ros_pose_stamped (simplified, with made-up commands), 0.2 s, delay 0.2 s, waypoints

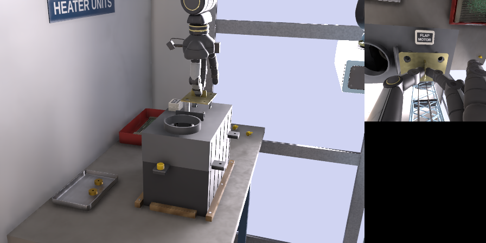R 580 69 319, -2 -9 -100, 0 -100 9, 0, tips 0 -13 175, 30 108 171, 0 8 177, -30 95 176. Base. Camera 276 1221 651, 28 -89 -35, -95 -30 2
pose: {position: {x: 0.5801, y: 0.0688, z: 0.3192}, orientation: {x: 0.999, y: 0.001, z: -0.008, w: 0.047}}
gripper: {position: 0.0000}
thumb: {thumb_x: 0.0000, thumb_y: -0.0127, thumb_z: 0.1751}
index: {index_x: 0.0303, index_y: 0.1076, index_z: 0.1706}
middle: {middle_x: 0.0000, middle_y: 0.0082, middle_z: 0.1774}
ring: {ring_x: -0.0303, ring_y: 0.0951, ring_z: 0.1758}
base: {forward: 0.0000, left: 0.0000, turn_left: 0.000}

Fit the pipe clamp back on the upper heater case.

pose: {position: {x: 0.5811, y: 0.0693, z: 0.2921}, orientation: {x: 0.999, y: 0.002, z: -0.001, w: 0.042}}
thumb: {thumb_x: 0.0000, thumb_y: 0.0049, thumb_z: 0.1665}
index: {index_x: 0.0303, index_y: 0.1082, index_z: 0.1697}
middle: {middle_x: 0.0000, middle_y: -0.0186, middle_z: 0.1628}
ring: {ring_x: -0.0303, ring_y: 0.0957, ring_z: 0.1757}
base: {forward: 0.0006, left: 0.0000, turn_left: 0.000}
